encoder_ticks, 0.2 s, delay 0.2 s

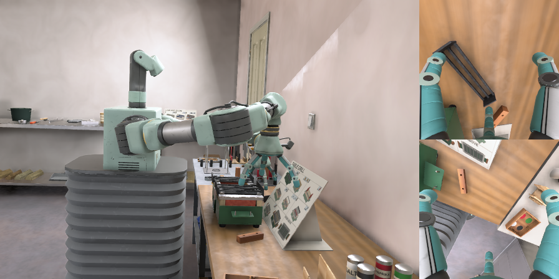R joints 103 45 -88 108 -119 120 -64, 467 -218 250, 0 1 -100, -5 -100 -1, 142, tips 0 -97 137, 84 49 137, -84 48 137. L joints 86 48 -97 53 -117 88 10, 614 492 73, 12 7 -99, 86 49 14, 142, tips 0 88 143, 76 -44 144, -75 -44 144. Torso joints 356. Base. Camera 205 -1334 517, 7 99 -12, 100 -6 4
3225,2559,1042,3271,699,3412,1316,142,0,-97,137,84,49,137,-84,48,137,3023,2595,944,2652,722,3044,2165,142,0,88,143,76,-44,144,-75,-44,144,356,0,0,2048

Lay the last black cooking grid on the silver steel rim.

3225,2559,1042,3272,699,3413,1316,142,0,-97,137,84,48,137,-84,48,137,2967,2579,960,2621,733,2988,2177,142,0,87,144,75,-44,144,-75,-44,144,356,0,0,2048
